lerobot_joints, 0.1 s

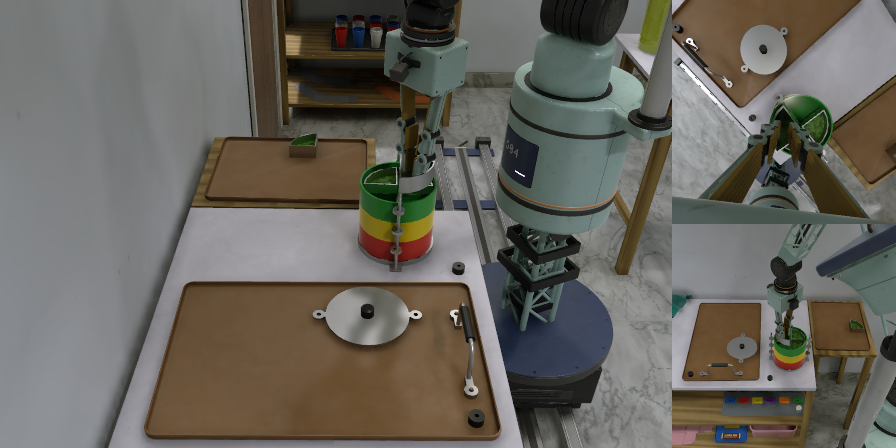R joints -22 23 132 -2 25 6, 533 197 214, 1 -1 -100, 31 -95 1, 22. Torso joints 149. Base. Camera 1088 1148 867, -31 -75 -59, -92 38 0
{"j1.pos": -21.9, "j2.pos": 23.0, "j3.pos": 131.5, "j4.pos": -1.9, "j5.pos": 25.1, "j6.pos": 5.6, "grip.pos": 12, "t1.pos": 149.3, "forward.pos": 0.0, "left.pos": 0.0, "turn_left.pos": 0.0}

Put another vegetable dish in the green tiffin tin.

{"j1.pos": -21.5, "j2.pos": 23.6, "j3.pos": 131.7, "j4.pos": 0.1, "j5.pos": 24.6, "j6.pos": 2.5, "grip.pos": 12, "t1.pos": 149.3, "forward.pos": 0.0, "left.pos": 0.0, "turn_left.pos": 0.0}
